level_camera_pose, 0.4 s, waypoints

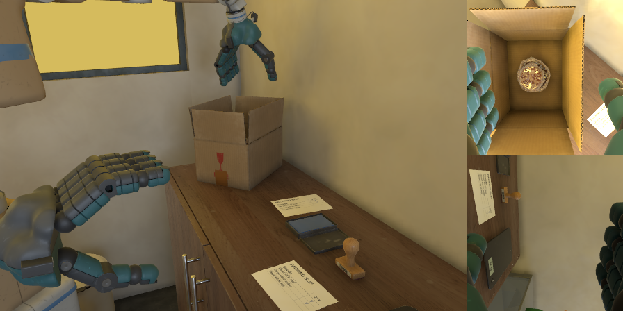R -143 250 476, 87 12 49, 11 -99 5, 146, tips 0 -88 181, 43 84 183, 14 84 183, -14 84 183, -43 84 183. L 47 118 1232, 19 93 32, 86 0 -51, 133, tips 0 81 181, 43 -78 184, 14 -78 184, -14 -78 184, -43 -78 184. Camera 472, -1 31 95, 100 4 0
R464563369587512549511401505146t500500500i500500500m500500500r500500500l500500500 L512529558519593532586500449133t500500500i500500500m500500500r500500500l500500500

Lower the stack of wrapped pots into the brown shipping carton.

done
